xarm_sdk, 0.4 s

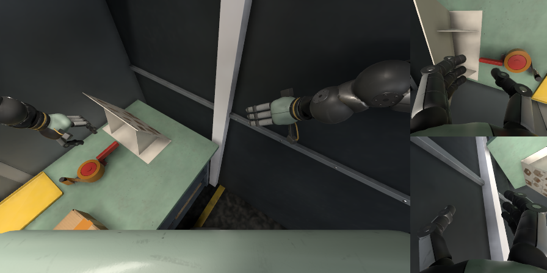R 516 -205 406, 61 25 -75, -33 94 4, 92, tips 0 -56 145, 23 54 147, 0 54 147, -23 54 146. L 506 488 284, 31 -22 -93, -74 55 -38, 47, tips 0 33 145, 23 -31 147, 0 -32 147, -23 -31 146. Base. Head 0 55. Camera 127 1 822, 57 0 -82, 0 -100 0
right.set_servo_cartesian([515.9, -205.1, 405.5, 176.7, 41.1, -162.9])
right.set_gripper_position(617)
right.move_thumb(0.0, -55.6, 144.8)
right.move_index(23.0, 54.1, 146.7)
right.move_middle(0.0, 53.7, 146.7)
right.move_ring(-23.0, 53.9, 146.5)
left.set_servo_cartesian([506.4, 487.7, 283.6, -157.7, 0.3, -126.6])
left.set_gripper_position(318)
left.move_thumb(0.0, 33.2, 144.8)
left.move_index(23.0, -31.5, 146.6)
left.move_middle(0.0, -31.6, 146.7)
left.move_ring(-23.0, -31.3, 146.2)
base.move(0.0, 0.0, 0.0)
head.move(0.0, 55.1)

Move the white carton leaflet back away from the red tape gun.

right.set_servo_cartesian([515.9, -204.9, 405.5, 176.7, 41.1, -162.9])
right.set_gripper_position(619)
right.move_thumb(0.0, -55.9, 144.7)
right.move_index(23.0, 54.4, 146.6)
right.move_middle(0.0, 54.0, 146.7)
right.move_ring(-23.0, 54.2, 146.4)
left.set_servo_cartesian([604.7, 478.1, 313.6, -152.3, 0.0, -125.3])
left.set_gripper_position(319)
left.move_thumb(0.0, 33.9, 144.8)
left.move_index(23.0, -31.6, 146.5)
left.move_middle(0.0, -31.4, 146.7)
left.move_ring(-23.0, -31.3, 146.4)
base.move(-0.1, 0.0, 0.0)
